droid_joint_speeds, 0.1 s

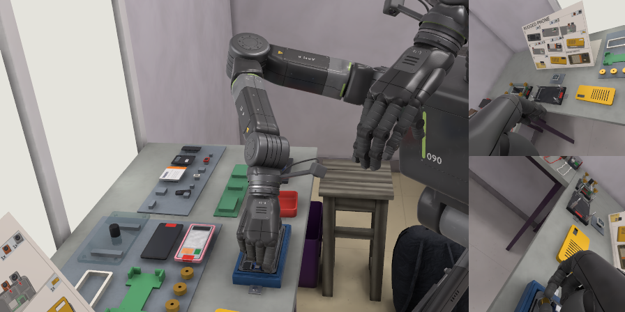R joints 119 45 -122 116 75 -36 35, 474 -108 32, 1 -1 -100, 71 71 0, 1, tips 17 34 107, 19 56 108, 7 45 63, -10 43 56, -22 42 51. L joints 137 35 -79 110 97 -101 76, 397 96 343, 0 0 -100, -100 0 0, 96, tips 15 12 123, 21 -106 124, 4 -106 125, -13 -107 122, -28 -104 102. Torso joints 217. Base. Camera 915 527 660, -46 -77 -45, -84 54 -7

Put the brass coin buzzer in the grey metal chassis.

[-0.04, 0.01, -0.01, -0.01, -0.05, 0.02, 0.02, 1.00, 0.000, 0.000, 0.000, 0.000, 0.000, 0.000, 0.000, 0.005, 0.019, 0.000, -0.001, 0.011, -0.008, -0.003, 0.011, 0.00, 0.00, 0.00, 0.00, 0.00, 0.00, 0.00, 0.00, 0.000, 0.000, 0.000, 0.000, 0.000, 0.000, 0.000, 0.000, 0.000, 0.000, 0.000, 0.000, 0.000, 0.000, 0.000, 0.000, 0.000, 0.000, 0.00]
